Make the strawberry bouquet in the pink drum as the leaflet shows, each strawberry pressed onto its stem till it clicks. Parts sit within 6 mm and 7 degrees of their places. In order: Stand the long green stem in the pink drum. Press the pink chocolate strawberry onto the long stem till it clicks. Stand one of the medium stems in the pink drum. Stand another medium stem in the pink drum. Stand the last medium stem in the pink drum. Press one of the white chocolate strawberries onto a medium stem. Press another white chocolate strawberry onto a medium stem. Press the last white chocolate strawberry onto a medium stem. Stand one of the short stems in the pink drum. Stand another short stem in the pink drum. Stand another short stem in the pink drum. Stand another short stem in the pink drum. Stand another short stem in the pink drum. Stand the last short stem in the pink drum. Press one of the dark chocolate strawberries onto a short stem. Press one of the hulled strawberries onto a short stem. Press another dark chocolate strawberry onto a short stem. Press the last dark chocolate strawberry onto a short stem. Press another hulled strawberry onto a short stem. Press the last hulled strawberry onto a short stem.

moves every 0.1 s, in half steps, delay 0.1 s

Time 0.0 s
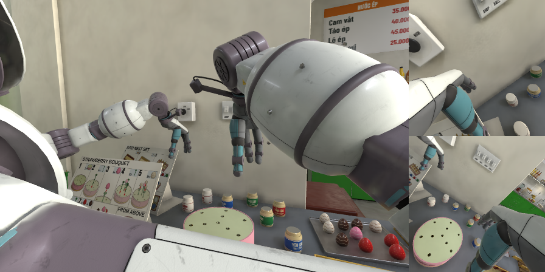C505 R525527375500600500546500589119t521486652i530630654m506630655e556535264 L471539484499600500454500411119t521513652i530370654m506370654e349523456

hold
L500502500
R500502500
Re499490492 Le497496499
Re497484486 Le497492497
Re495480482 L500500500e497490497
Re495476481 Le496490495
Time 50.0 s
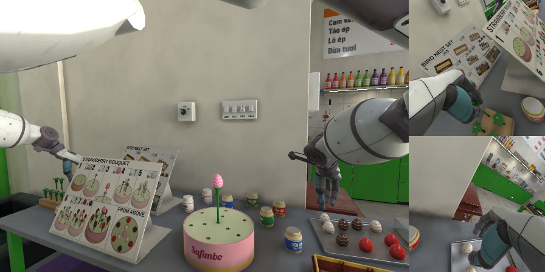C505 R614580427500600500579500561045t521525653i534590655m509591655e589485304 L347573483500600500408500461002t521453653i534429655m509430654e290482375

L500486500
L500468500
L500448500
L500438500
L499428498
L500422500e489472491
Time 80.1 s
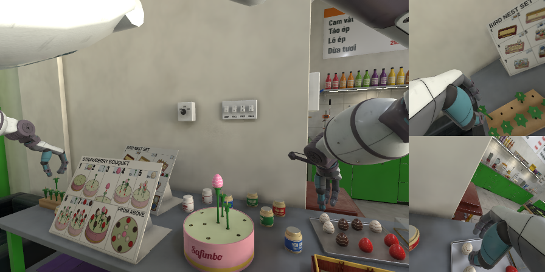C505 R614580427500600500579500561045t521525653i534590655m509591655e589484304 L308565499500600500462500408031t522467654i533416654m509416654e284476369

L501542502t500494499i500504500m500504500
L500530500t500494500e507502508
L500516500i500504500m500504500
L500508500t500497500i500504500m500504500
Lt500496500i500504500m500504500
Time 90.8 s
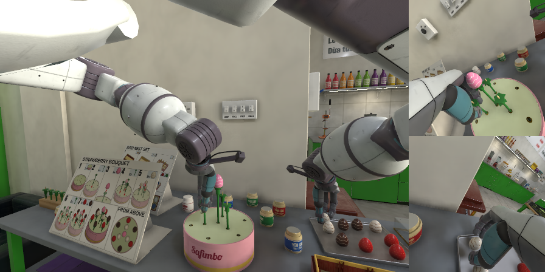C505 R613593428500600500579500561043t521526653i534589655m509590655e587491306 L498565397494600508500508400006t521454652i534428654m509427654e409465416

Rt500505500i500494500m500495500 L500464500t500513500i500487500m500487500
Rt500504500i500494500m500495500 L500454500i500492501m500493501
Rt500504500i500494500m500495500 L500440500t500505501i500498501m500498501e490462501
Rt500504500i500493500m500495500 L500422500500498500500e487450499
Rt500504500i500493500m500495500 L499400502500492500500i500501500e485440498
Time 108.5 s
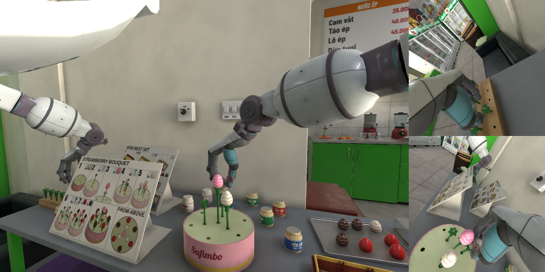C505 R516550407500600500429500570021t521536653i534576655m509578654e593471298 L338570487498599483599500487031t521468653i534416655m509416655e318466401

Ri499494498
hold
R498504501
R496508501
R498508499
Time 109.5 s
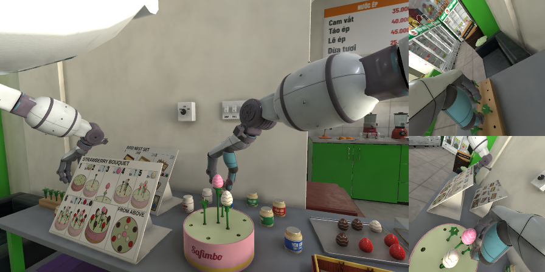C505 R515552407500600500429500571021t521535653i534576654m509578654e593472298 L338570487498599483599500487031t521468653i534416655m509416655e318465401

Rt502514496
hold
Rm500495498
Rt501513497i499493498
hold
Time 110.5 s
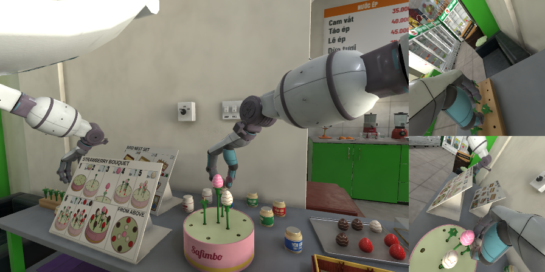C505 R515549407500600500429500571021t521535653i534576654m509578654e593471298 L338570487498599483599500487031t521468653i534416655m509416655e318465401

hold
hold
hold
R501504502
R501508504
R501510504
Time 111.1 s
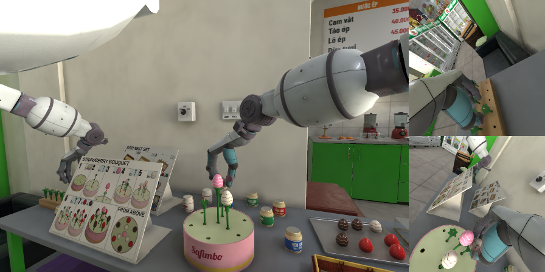C505 R515550407500600500429500571021t521535653i534576654m509578654e593471298 L338570487498599483599500487031t521468653i534416655m509416655e318465401

R501510502
R501512502
R500512500
R500512500
R500510500
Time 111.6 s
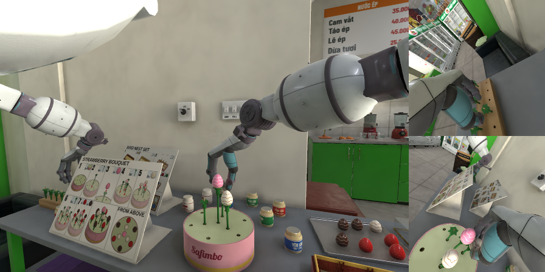C505 R515553407500600500429500571021t521535653i534576654m509578654e592472299 L338570487498599483599500487031t521468653i534416655m509416655e318466401

R500510500
hold
hold
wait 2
R500504500
R500508500
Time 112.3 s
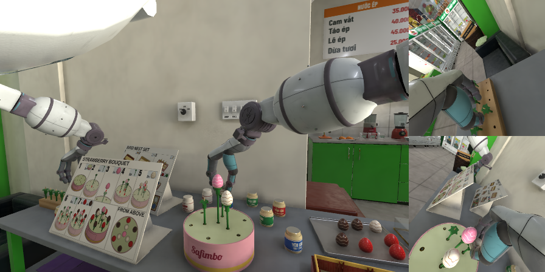C505 R515554407500600500429500571021t521535653i534576654m509578654e592473299 L338570487498599483599500487031t521468653i534416655m509416655e318466401

R500512500
R502510499t502512497
R502514499t502514496i499494498
R502518499t502516496i498493498m499494498
R500522500i498492498
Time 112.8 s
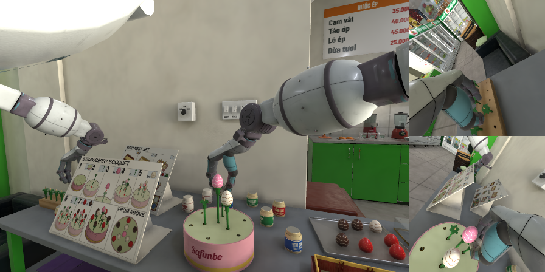C505 R515555407500600500429500571021t521536653i534576654m509578653e592474299 L338570487498599483599500487031t521468653i534416655m509416655e318465401

R500524500
R502502501500500500500t502516496
L501502502
hold
hold
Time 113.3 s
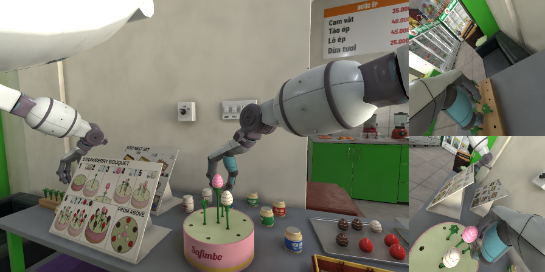C505 R515556408500600501429499571020t521536653i534576654m508578653e592475299 L338570487498598483599500487031t521468653i534416655m509416655e318466401

R499504498
hold
hold
Rt501512497i499494498m500495498
R499506498498498501500t500504499i500498499m500498499
Rt500499500i500501500m500501500
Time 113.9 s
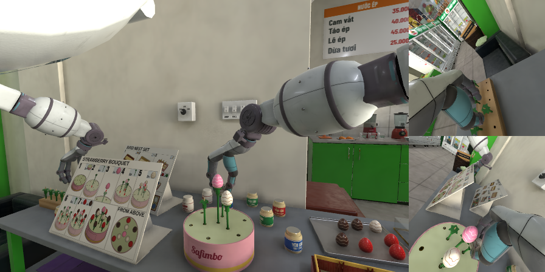C505 R515555408500600501429499571020t521536653i534576654m508578654e592475299 L338570487498599483599500487031t521468653i534416655m509416655e318466401

R500506500
Rt500499500i500501500m500501500
R500504500i500501500m500501500
R500492500t500498500i500503500m500503500
R500480500t501494500i499509500m500508501
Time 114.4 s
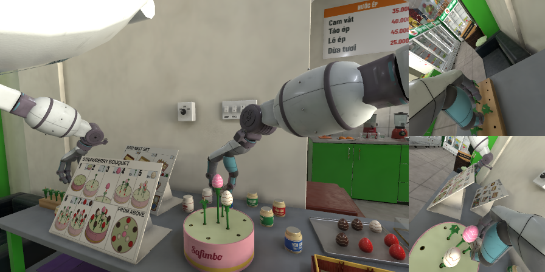C505 R515556407499600500429500570025t521533653i534578655m508580653e592475299 L338570487498599483599500487031t521468653i534416655m509416655e318466401

R500466500t501490500i499514500m500512501
R504460499500502500500t501493500i500510500m501508501 L500500500
R525458501500506500500t500497500i500504500
R552464501500510500500e509478473
R582482503500514500500i500499500e512484461
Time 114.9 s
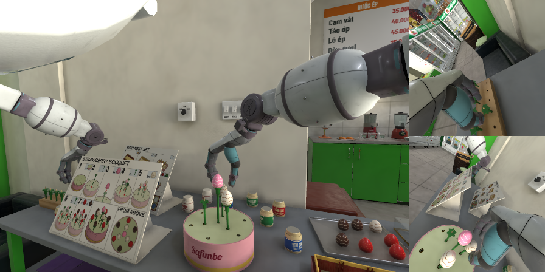C505 R518547408500600500431499572045t521525653i533591655m509591655e594471295 L338570487498599483599499487031t521468653i534416655m509416655e318466401

R602500506500518500500e513496457
R611520503498520501500e511508457
R612524505499522498500e510508462
R607524504499522498500e507506467
R607530502500522500500e506508471
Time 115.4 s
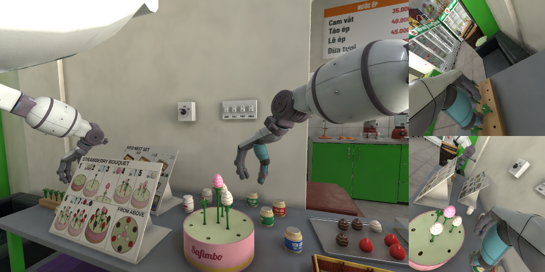C505 R542548409500600500442499582045t521525653i533590655m509591655e596471286 L338569487498599483599500487031t521468653i534416655m509416655e318465401

R608526506500522500500
R609532504499520498500
R607532504499520498500
R607530504501522498500e501508487
R607530504502522499500e500506494
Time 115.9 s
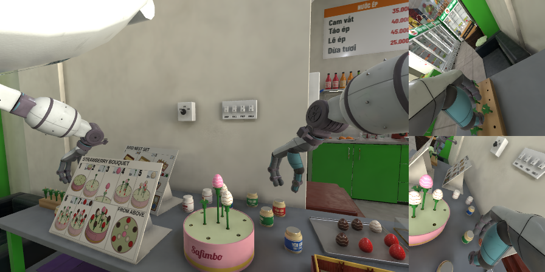C505 R571555409499600499459500591045t521525653i533590655m509591655e597474280 L338570487498599483599500487031t521468653i534416655m509416655e318466401

R607528504502522499500e499508498
R607532502499522498500e499512502
R607530504499522498500e498512507
R607530504499522498500e497514511
R607530504501520498500e496518516
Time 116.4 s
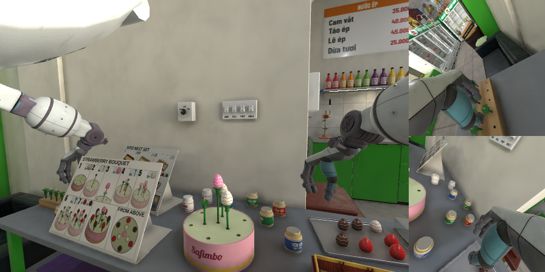C505 R599563410499600500478500598045t521525653i533590655m509591655e597477280 L338570487498599483599500487031t521468653i534416655m509416655e318465401

R606530505501520498500e495518520
R606530505501522498500e493520527
R606534505499522498500e489524534
R604534505499522498500e486526539
R599538505499520498500e484528544
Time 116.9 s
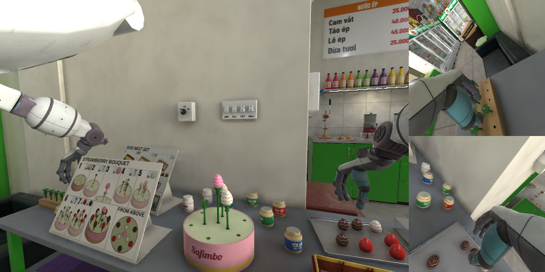C505 R630571412499600500499500600045t521525653i533590655m509591655e594484289 L338569487498599483599500487031t521468653i534416655m509416655e318465401

R588538504501518498500e482532547
R568532505501514498500e483528540
R546530501499510498500e485524534
R521524500499506498500e491516519
hold
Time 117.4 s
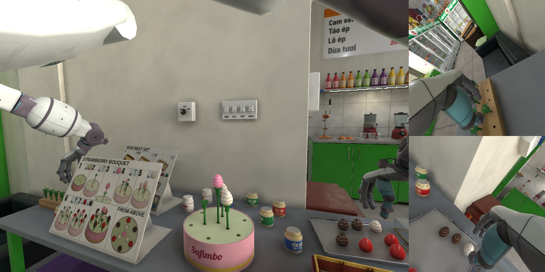C505 R648580412499600500511500599045t521525653i533590655m509591655e590490298 L338570487498598483599500487031t521468653i534416655m509416655e318466401

R501496502
hold
hold
hold
R501500502
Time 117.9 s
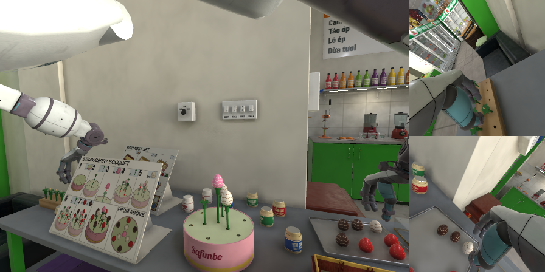C505 R649580412500600500512500599045t521525653i533590655m509591655e590491298 L338570487498599483599500487031t521468653i534416655m509416655e318466401

R501498502
R501498502
hold
hold
R496516501
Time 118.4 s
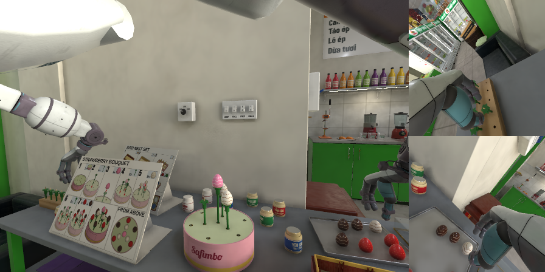C505 R649580413500600500513500599045t521525653i533590655m509591655e590491299 L338570487498599483599500487031t521468653i534416655m509416655e318466401

R494532502
R494548502
R496550501
R498544501
R499534498t500502500i500498500m500498500
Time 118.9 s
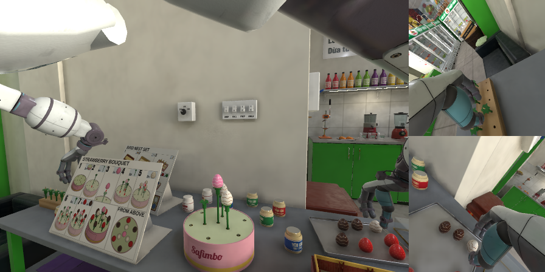C505 R648588413499600500512500599045t521525653i533590655m509591655e588496301 L338570487498599483599500487031t521468653i534416655m509416655e318466401

R500520500t500505500i500495500m500495500
R499510498m500495500
R500502500t500504500i500495500m500495500
Rt500504500i500495500m500495500
Rt500504500i500495500m500495500
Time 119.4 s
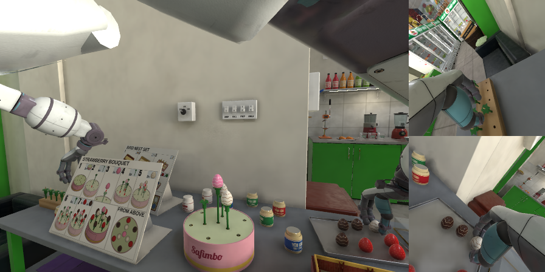C505 R648593413500600500512500599035t521530653i533585655m509586655e586499303 L338570487498599483599500487031t521468653i534416655m509416655e318466401

Rt500504500i500495500m500494500
Rt500504500i500495500m500494500
Rt500499500i500495500m500499500
Rt500501500i500499500m500498499
Rt500507498i500498499m500496498
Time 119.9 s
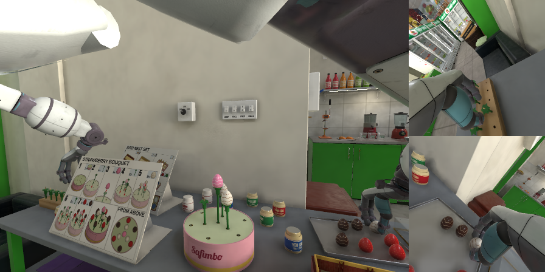C505 R648593413500600500512500599026t522533654i534578655m509580655e586499303 L338570487498599483599500487031t521468653i534416655m509416655e318466401

Rt501514497i499496499m499494498
Ri499495499
Rm499494498
Ri499494498m500493497
R499502498m500493498
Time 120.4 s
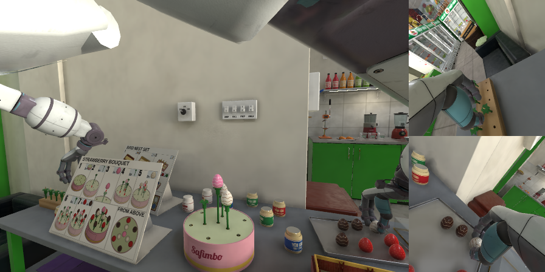C505 R648593413500600500512500599023t522535653i533578655m509579655e586499303 L338570487498599483599500487031t521468653i534416655m509416655e318466401

hold
hold
hold
R500488500
R498472499
R485450498e523456471
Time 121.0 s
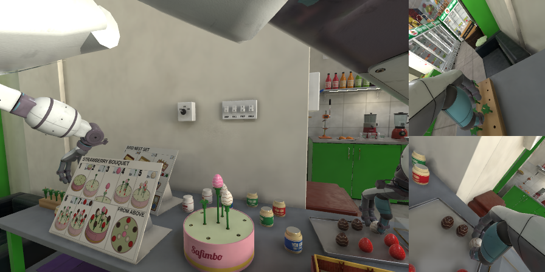C505 R648593413500600500512500599022t522535653i533577654m509578655e586499302 L338570487498598483599500487031t521468653i534416655m509416655e318466401

R466438497500498500500e529444456
R443430496500496500500t500512497e533438442
R418438490500494500500t500514496m500493497e532440437
R406440492500494500500t500516496i499494498e526442438
R404440492501494502500m500492497e518448447
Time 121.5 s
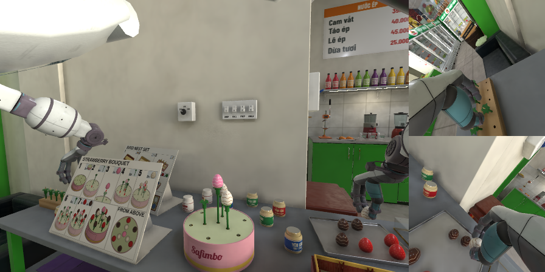C505 R634577411501600500510500600022t522535653i533577654m509578655e595482286 L338570487498598483599500487031t521468653i534416655m509416655e318466401

R402450491501494502500i499493498e514458456
R400452491501494502500e510462462
R397454488499494502500e507468467
R397452490499494502500e506470471
R399456488499494502500e505476476
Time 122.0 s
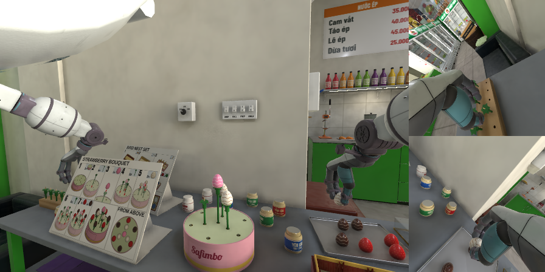C505 R608564408501600500506500600021t522536653i533577654m509578655e598472276 L338569487498599483599499487031t521468653i534416655m509416655e318465401

R397458490499494502500e504482478
R400452491e501482483
R397456490501494502500e501484489
R399456490501494502500e500484494
R399460488498494501500e500486500
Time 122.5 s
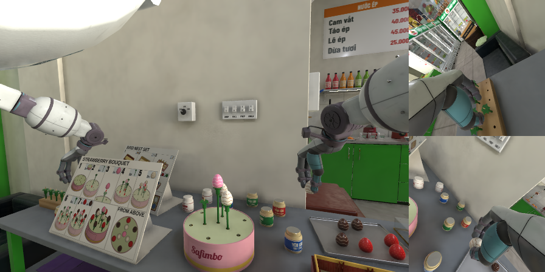C505 R581553405500600501501499600021t522536653i533577654m509578655e598467272 L338570487498599483599499487031t521468653i534416655m509416655e318466401

R400454491e501486502
R397456490499494502500e500488508
R397456488499494502500e499488513
R399454490499494502500e497484518
R399456490e496484524
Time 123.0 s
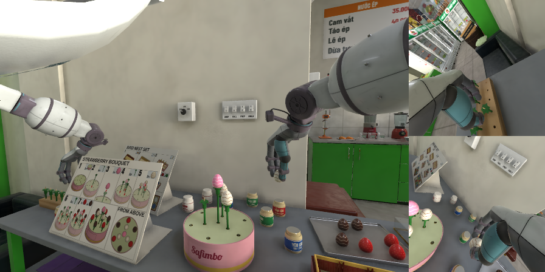C505 R554541402500600500497500600021t522536653i533577654m509578655e598464274 L338570487498599483599500487031t521468653i534416655m509416655e318466401

R397458490500494500500e496484528
R397462488498494501500e495486535
R397454490500494500500e493482540
R397462488498494501500e491482546
R395470489e488484553
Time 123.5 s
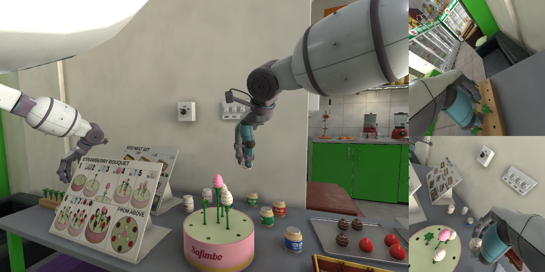C505 R530531400500600500493500600021t522536653i533577654m509578655e597460281 L338570487498599483599500487031t521468653i534416655m509416655e318466401

R392484487499496502500e484488561
R394508487499494502500e483500565
R412540490501494502500e484518559
R436572494500494500500e485536550
R466588497e489546534
